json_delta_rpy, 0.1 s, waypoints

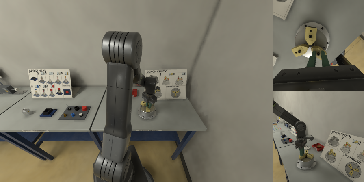R 350 -335 973, 0 0 -100, -94 -33 0, 16. Base. Camera -90 -36 1543, 72 -32 -62, -40 -92 0

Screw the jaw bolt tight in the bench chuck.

{"arm": {"position": {"x": 0.0, "y": 0.3, "z": -0.3}, "rotation": {"roll": 0.0, "pitch": 0.0, "yaw": -0.6}, "grip": 0.00}, "base": {"forward": 0.3, "left": -0.1, "turn_left": 0.0}}
